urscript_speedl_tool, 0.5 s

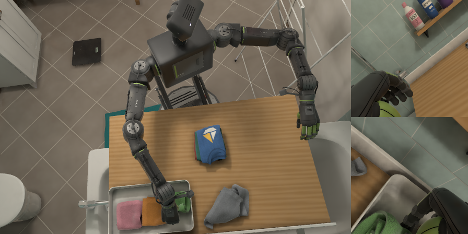R -146 1341 65, -1 99 17, 8 17 -98, 3, tips 14 32 125, 22 49 125, 9 52 126, -12 47 122, -28 49 109. L 438 1234 405, 1 92 -39, -2 39 92, 56, tips 15 -11 125, 21 -82 125, 4 -83 126, -12 -82 121, -27 -85 109. Base. Camera 2248, -10 92 38, 99 11 0

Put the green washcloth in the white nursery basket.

speedl(in_tool([-0.001, 0.026, 0.011, -0.10, -0.01, -0.01]), a=5) # right
rq_move(255) # right
set_thumb([0.000, 0.000, 0.000]) # right
set_index([0.000, 0.000, 0.000]) # right
set_middle([0.000, 0.000, 0.000]) # right
set_ring([0.000, 0.000, 0.000]) # right
set_little([0.000, 0.000, 0.000]) # right
speedl(in_tool([0.000, 0.000, 0.000, 0.00, 0.00, 0.00]), a=5) # left
rq_move(106) # left
set_thumb([0.000, 0.000, 0.000]) # left
set_index([0.000, 0.000, 0.000]) # left
set_middle([0.000, 0.000, 0.000]) # left
set_ring([0.000, 0.000, 0.000]) # left
set_little([0.000, 0.000, 0.000]) # left
set_base([0.000, 0.000, 0.000])
